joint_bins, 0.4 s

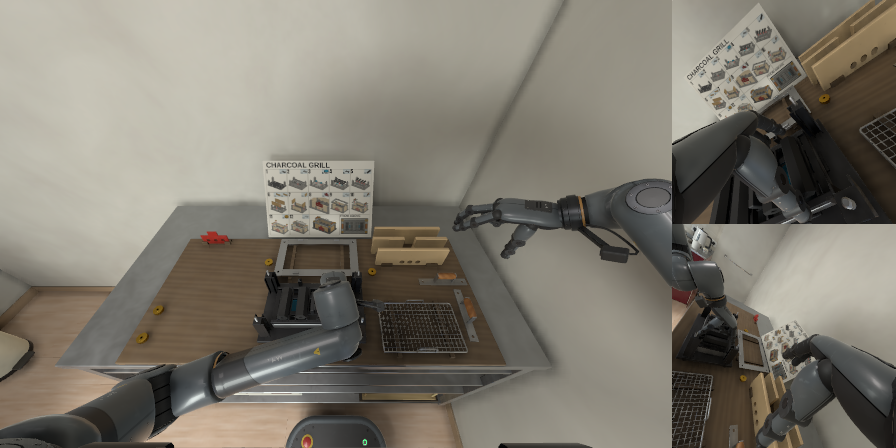R joints -10 66 24 119 110 -71 -40, 469 -334 307, 15 26 -96, 51 81 30, 96, tips 17 -13 122, 29 106 123, 6 107 125, -13 40 67. L joints 19 24 -66 117 -8 -93 78, 426 -7 98, -2 -1 -100, -100 -10 2, 71, tips 17 13 122, 29 -106 124, 6 -43 75, -13 -40 67. Torso joints 776. Base. Head 0 45. Camera 132 -1 693, 71 0 -71, 0 -100 0

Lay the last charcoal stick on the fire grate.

128 145 109 143 86 163 193 201 128 139 129 127 116 129 128 116 128 128 128 128 133 159 182 157 202 139 66 189 128 128 128 128 128 128 128 128 128 128 128 128 128 128 128 128 128 128
